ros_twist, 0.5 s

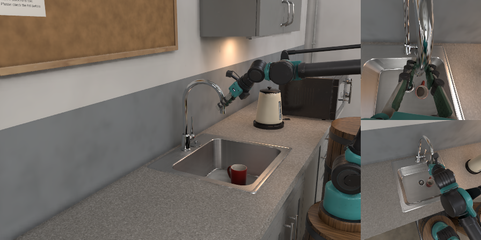R 203 -593 412, -19 -71 -68, -97 25 0, 22. Camera 1575 58 782, -81 -52 -28, -53 85 -3

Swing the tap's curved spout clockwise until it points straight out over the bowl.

twist: {linear: {x: 0.049, y: 0.006, z: 0.000}, angular: {x: 0.01, y: 0.00, z: 0.08}}
gripper: {position: 0.012}
